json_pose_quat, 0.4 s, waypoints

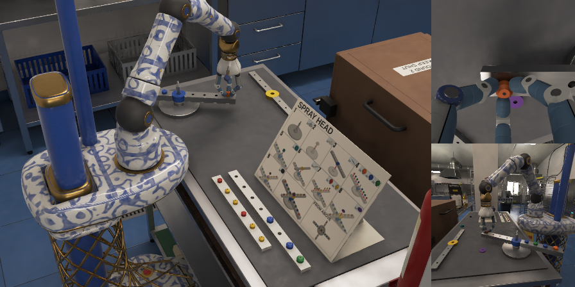R 500 253 92, 0 1 -100, -49 87 1, 16, tips 0 -14 147, 14 8 146, -15 9 146. Base. Camera -294 -1322 1206, 34 72 -61, 90 -43 0
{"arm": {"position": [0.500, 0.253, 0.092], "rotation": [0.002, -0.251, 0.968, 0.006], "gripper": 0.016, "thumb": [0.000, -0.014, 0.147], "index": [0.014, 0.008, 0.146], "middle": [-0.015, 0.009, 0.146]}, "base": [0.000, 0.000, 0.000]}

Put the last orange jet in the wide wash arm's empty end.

{"arm": {"position": [0.500, 0.254, 0.089], "gripper": 0.001, "thumb": [0.000, -0.009, 0.145], "index": [0.008, 0.005, 0.143], "middle": [-0.008, 0.004, 0.143]}}
